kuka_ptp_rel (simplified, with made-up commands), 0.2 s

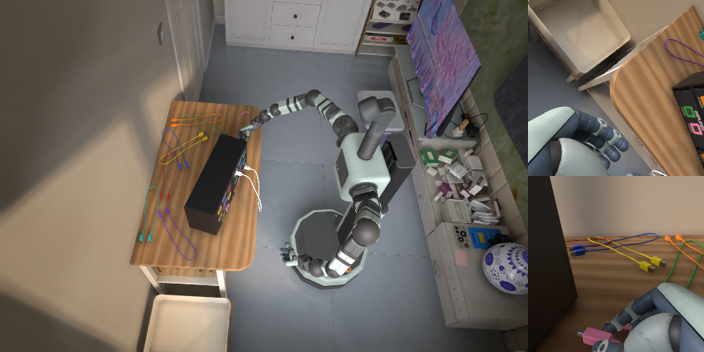R joints 53 72 100 74 10 -18 -41, 559 -409 59, 25 72 -65, 92 -38 -8, 1, tips 13 30 105, 13 50 106, 6 37 54, -8 35 48. L joints 155 38 -41 120 -43 -22 52, 417 304 219, 28 -94 -19, -43 -30 86, 24, tips 12 -21 104, 18 -58 106, 3 -57 105, -10 -58 102. Torso joints 714. Base. Camera 637 867 1658, -10 -54 -83, -99 9 5

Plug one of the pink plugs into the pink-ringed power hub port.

R: PTP_REL {A1 -0.29, A2 4.38, A3 0.57, A4 11.64, A5 2.78, A6 11.09, A7 10.00}
R: GRIP(0.0)
L: PTP_REL {A1 -0.04, A2 0.01, A3 0.06, A4 -0.05, A5 0.02, A6 0.00, A7 0.04}
L: GRIP(23.5)
